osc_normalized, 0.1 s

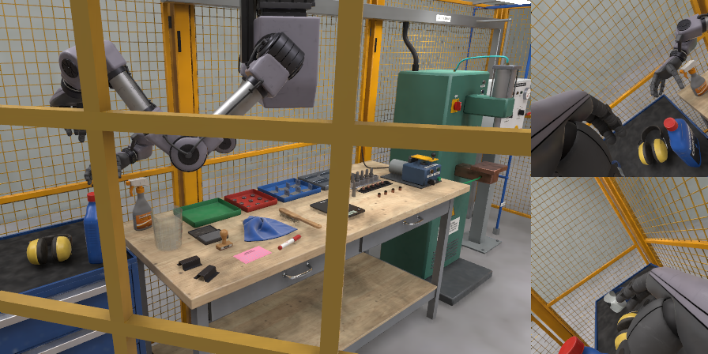R 602 -117 307, 4 93 -36, 100 -4 1, 91, tips 15 -6 125, 25 99 126, 5 100 126, -16 100 122, -38 93 107. L 576 196 518, 9 -7 -99, -53 84 -11, 49, tips 15 -15 124, 23 -78 125, 5 -79 125, -11 -40 66, -27 -38 59. Base. Camera 240 1313 731, -14 -94 -30, -99 15 1

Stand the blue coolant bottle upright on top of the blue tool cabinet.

done
